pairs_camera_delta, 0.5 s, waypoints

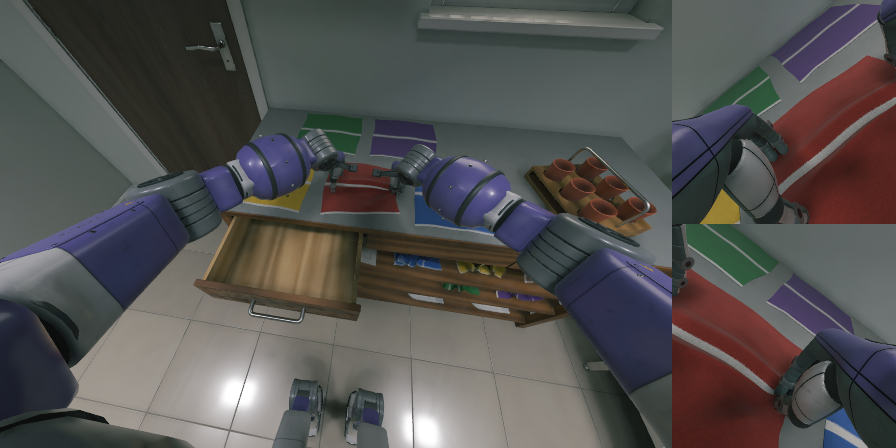R 179 -106 703, 0 55 84, 18 -82 54, 0, tips 15 45 121, 19 57 125, 4 55 124, -12 52 122. L 1 -139 713, 0 55 84, -24 81 -53, 62, tips 15 -9 125, 21 -86 126, 4 -86 125, -13 -84 122. Base. Head 8 56. Camera 1338, 0 -56 -83

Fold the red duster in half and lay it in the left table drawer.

R: position x=+0 y=+1 z=+2 rotation rx=-0.1 ry=+0.1 rz=+0.0 thumb thumb_x=+4 thumb_y=+22 thumb_z=-11 index index_x=+0 index_y=-18 index_z=-8 middle middle_x=+1 middle_y=-7 middle_z=-3 ring ring_x=+0 ring_y=+1 ring_z=+0 | L: position x=+0 y=+2 z=+3 grip=+6 thumb thumb_x=+0 thumb_y=+3 thumb_z=+0 index index_x=+0 index_y=-3 index_z=+0 middle middle_x=+0 middle_y=-3 middle_z=+0 ring ring_x=+0 ring_y=-5 ring_z=+0 | base forward=+0 left=+0 turn_left=+0.0 | head pan=-0.1 tilt=-0.1
